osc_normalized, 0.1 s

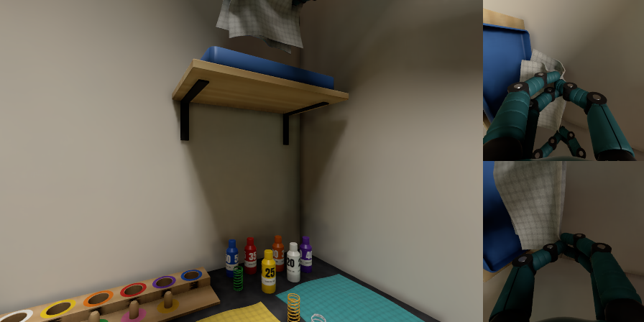R 676 -125 650, 81 44 -38, 33 18 93, 0, tips 0 -4 141, 12 4 145, -12 6 144. L 610 -6 651, 82 43 -38, 34 18 92, 0, tips 0 -5 140, 12 -13 146, -12 -1 143. Base. Head 0 0. Camera 193 0 281, 100 0 0, 0 -100 0

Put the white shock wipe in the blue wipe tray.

[0.027, 0.021, -0.002, 0.000, 0.000, 0.000, 1.00, 0.000, 0.000, 0.000, 0.000, 0.000, 0.000, 0.000, 0.000, 0.000, 0.027, 0.023, 0.000, 0.000, 0.010, 0.002, 1.00, 0.000, 0.000, 0.000, 0.000, 0.000, 0.000, 0.000, 0.000, 0.000, 0.000, 0.000, 0.000, 0.000, 0.000]
